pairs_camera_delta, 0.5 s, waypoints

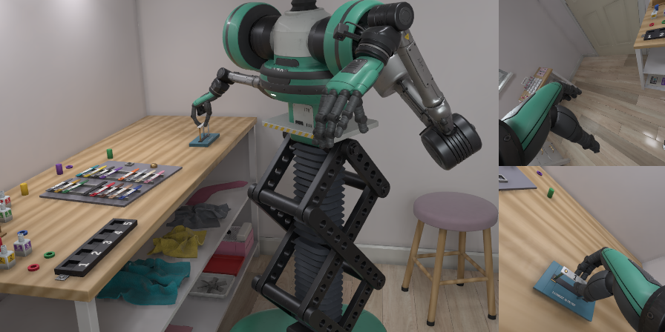R -194 -174 2149, 0 95 32, -98 -5 17, 9, tips 15 34 124, 24 59 125, 6 58 125, -10 43 56, -22 42 51. L 167 -59 945, 4 95 31, 79 -22 58, 96, tips 15 12 123, 21 -106 124, 4 -106 125, -13 -107 122, -28 -104 102. Base. Camera 576, -4 -95 -31

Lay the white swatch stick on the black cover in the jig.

R: position x=+0 y=+5 z=+3 grip=-9 thumb thumb_x=+2 thumb_y=+16 thumb_z=-6 index index_x=-2 index_y=-7 index_z=-3 middle middle_x=-1 middle_y=-8 middle_z=-4 ring ring_x=+0 ring_y=-1 ring_z=+0 little little_x=+0 little_y=+0 little_z=+0 | L: position x=+0 y=+0 z=+0 | base forward=+0 left=+0 turn_left=+0.0
